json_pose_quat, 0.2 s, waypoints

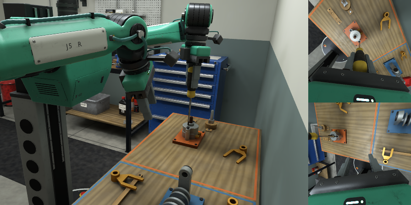R 448 -232 193, 16 39 -91, 11 -92 -38, 52. L 528 -30 220, -1 -3 -100, 58 -82 2, 29. Base. Camera 615 -777 398, -26 91 -32, 96 29 4
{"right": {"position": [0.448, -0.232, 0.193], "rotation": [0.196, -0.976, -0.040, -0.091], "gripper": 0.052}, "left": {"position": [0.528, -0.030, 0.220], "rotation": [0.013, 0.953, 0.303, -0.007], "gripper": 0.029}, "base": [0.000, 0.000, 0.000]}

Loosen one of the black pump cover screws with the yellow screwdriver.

{"left": {"position": [0.527, -0.029, 0.220], "rotation": [0.008, 0.999, 0.038, -0.010], "gripper": 0.000}}
